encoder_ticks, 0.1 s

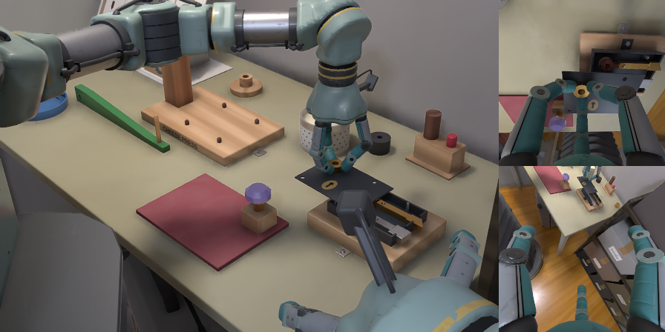R joints 60 46 -31 126 -113 98 -118, 429 -105 1062, 19 74 -65, 95 -30 -6, 142, tips 0 -82 147, 71 41 147, -71 41 147. L joints 68 58 -65 74 -136 111 -45, 525 468 835, 0 -5 -100, 92 -38 1, 17, tips 0 16 145, 15 -9 145, -14 -7 145. Torso joints 316. Base. Camera 285 -449 1448, 9 83 -55, 99 -13 -4
2736,2570,1696,3487,766,3159,702,142,0,-82,147,71,41,147,-71,41,147,2819,2711,1303,2893,498,3315,1533,17,0,16,145,15,-9,145,-14,-7,145,316,0,0,2048

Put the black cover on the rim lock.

2735,2570,1697,3488,767,3159,703,142,0,-82,147,71,41,147,-71,41,147,2843,2613,1288,2764,483,3292,1511,22,0,-13,126,-18,13,116,20,11,115,316,0,0,2048
